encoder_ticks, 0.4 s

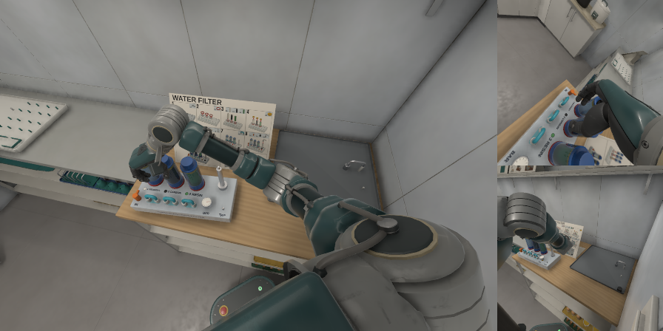R joints 40 13 -41 100 48 -84 -15, 515 79 231, 1 -1 -100, 41 91 0, 41, tips 15 19 125, 24 75 125, 6 75 125, -10 40 66, -21 39 59. Torso joints 829. Base. Head -27 56. Camera 118 -34 738, 50 -25 -83, -45 -89 0
2504,2198,1585,3181,2600,1094,1882,41,15,19,125,24,75,125,6,75,125,-10,40,66,-21,39,59,829,0,0,2048,1742,2682

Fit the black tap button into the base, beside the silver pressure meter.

2501,2311,1683,3258,2712,1058,1840,41,15,19,124,24,75,125,6,74,125,-10,41,66,-21,39,59,829,0,0,2048,1743,2682
